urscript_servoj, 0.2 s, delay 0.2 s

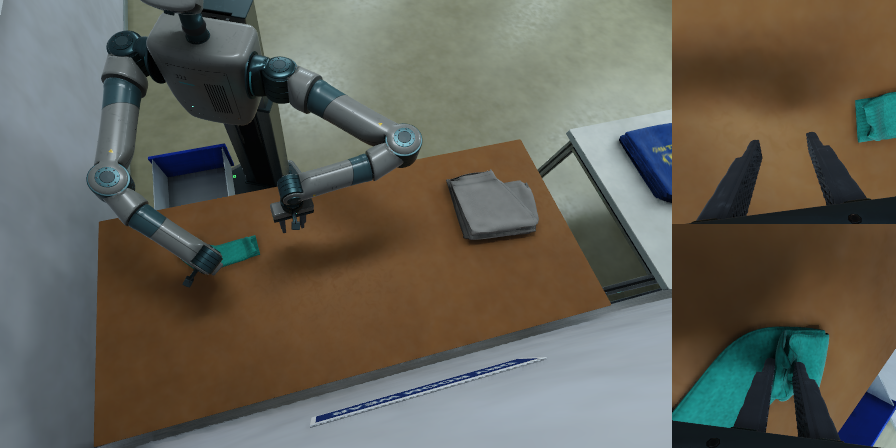R joints 83 -7 -110 62 -84 102 -84, 570 11 851, -23 -48 -85, -37 -76 53, 22. L joints 93 71 -102 135 84 -79 93, 429 337 944, 4 -6 -100, 49 -87 7, 54. Torso joints 731. Base. Camera 847 528 2034, -39 -4 -92, -18 98 4
servoj([1.4511, -0.1279, -1.9166, 1.0829, -1.4682, 1.7812, -1.4730]) # right
rq_move(212) # right
servoj([1.6308, 1.2434, -1.7857, 2.3520, 1.4631, -1.3748, 1.6240]) # left
rq_move(147) # left
set_torso([0.731])
set_base([0.000, 0.000, 0.0000])

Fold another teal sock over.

servoj([1.5060, -0.0390, -1.8497, 1.2489, -1.4791, 1.6880, -1.4052]) # right
rq_move(192) # right
servoj([1.6312, 1.2425, -1.7856, 2.3530, 1.4629, -1.3754, 1.6259]) # left
